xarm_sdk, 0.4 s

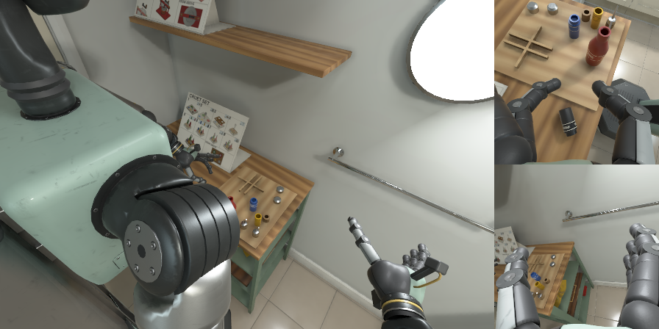R 408 -463 393, 91 35 -21, 30 -92 -25, 126, tips 0 -75 145, 23 74 147, 0 74 147, -23 74 147. L 418 156 162, 28 -66 -70, -93 -37 -2, 41, tips 0 30 145, 23 -103 129, 0 -28 147, -23 -102 129. Base. Camera 4 -382 851, 58 45 -68, 64 -76 4
right.set_servo_cartesian([408.5, -462.8, 392.7, -129.7, -70.9, -30.9])
right.set_gripper_position(850)
right.move_thumb(0.0, -75.3, 145.1)
right.move_index(23.0, 73.7, 146.7)
right.move_middle(0.0, 73.7, 146.7)
right.move_ring(-23.0, 73.7, 146.7)
left.set_servo_cartesian([418.2, 155.9, 161.6, -178.1, -45.9, -69.5])
left.set_gripper_position(274)
left.move_thumb(0.0, 29.9, 145.1)
left.move_index(23.0, -103.1, 128.7)
left.move_middle(0.0, -28.4, 146.7)
left.move_ring(-23.0, -102.3, 129.2)
base.move(0.0, 0.0, 0.0)

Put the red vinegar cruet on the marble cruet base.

right.set_servo_cartesian([408.8, -463.3, 392.3, -129.6, -70.8, -31.0])
right.move_index(23.0, 73.6, 146.8)
right.move_middle(0.0, 73.6, 146.8)
right.move_ring(-23.0, 73.6, 146.8)
left.set_servo_cartesian([394.2, 65.5, 145.1, -177.4, -50.6, -64.5])
left.set_gripper_position(278)
left.move_thumb(0.0, 30.7, 145.1)
left.move_index(23.0, -103.1, 128.5)
left.move_middle(0.0, -29.0, 146.6)
left.move_ring(-23.0, -101.9, 129.4)
base.move(0.1, 0.1, 0.0)
